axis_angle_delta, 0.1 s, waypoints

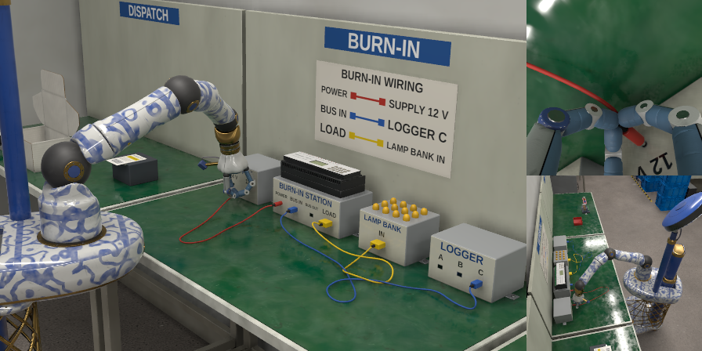R 556 378 831, 14 6 -99, 73 67 15, 1, tips 0 -3 133, 9 7 134, -9 4 132. Base. Camera 52 -1680 1572, 26 92 -30, 96 -27 0

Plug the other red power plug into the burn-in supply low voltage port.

position: 0.1 0.0 0.1; rotation: 0.14 -0.24 -0.96 3.2; gripper: 0.0; thumb: 0.0 0.7 -0.5; index: -0.9 -0.7 -0.7; middle: 0.6 -0.2 -0.4
base: 0.0 0.0 0.0
